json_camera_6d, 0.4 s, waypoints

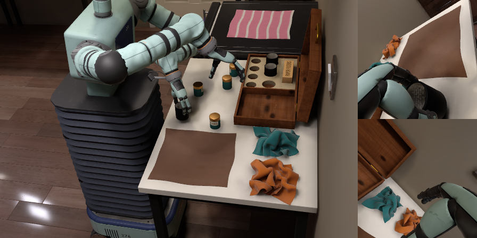R 152 -136 1411, 10 77 63, 97 8 -25, 81, tips 13 -10 103, 18 89 104, 3 90 105. L 10 -40 1697, 10 77 63, -53 -49 69, 44, tips 13 -9 105, 18 -66 105, 3 -66 105. Base. Camera 1087, -10 -77 -62
{"right": {"position": [0.152, -0.136, 1.411], "rotation": [0.241, -0.628, 0.740, 0.966, 0.078, -0.248], "gripper": 0.081, "thumb": [0.013, -0.010, 0.103], "index": [0.018, 0.089, 0.104], "middle": [0.003, 0.090, 0.105]}, "left": {"position": [0.010, -0.040, 1.697], "rotation": [-0.843, 0.398, -0.361, -0.529, -0.492, 0.692], "gripper": 0.044, "thumb": [0.013, -0.009, 0.105], "index": [0.018, -0.066, 0.105], "middle": [0.003, -0.066, 0.105]}, "base": [0.000, 0.000, 0.000]}

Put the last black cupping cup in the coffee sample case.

{"right": {"position": [0.152, -0.136, 1.411], "rotation": [0.241, -0.627, 0.741, 0.966, 0.078, -0.248], "gripper": 0.081, "thumb": [0.013, -0.010, 0.103], "index": [0.018, 0.089, 0.104], "middle": [0.003, 0.090, 0.105]}, "left": {"position": [0.023, -0.084, 1.671], "rotation": [-0.834, 0.407, -0.373, -0.543, -0.486, 0.685], "gripper": 0.029, "thumb": [0.014, -0.027, 0.103], "index": [0.018, -0.054, 0.103], "middle": [0.003, -0.060, 0.104]}, "base": [0.000, 0.000, 0.000]}
